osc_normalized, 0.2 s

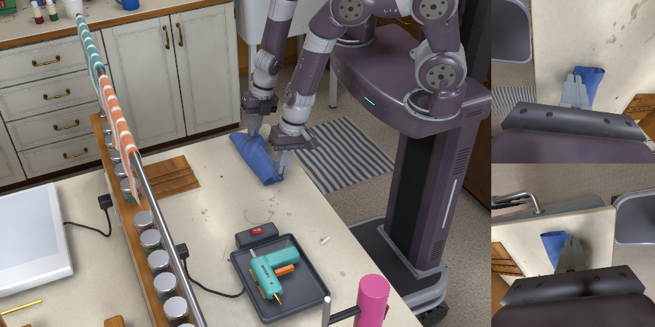R 377 -172 826, 24 0 -97, -97 -2 -24, 2. L 370 14 826, 24 1 -97, 97 1 24, 2. Base. Camera 823 1033 1780, -25 -72 -64, -93 36 -4

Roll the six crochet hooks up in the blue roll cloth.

[-0.006, 0.002, -0.014, 0.001, 0.041, 0.000, 0.75, -0.011, -0.001, -0.013, 0.005, 0.043, -0.004, 0.75, 0.000, 0.000, 0.000]
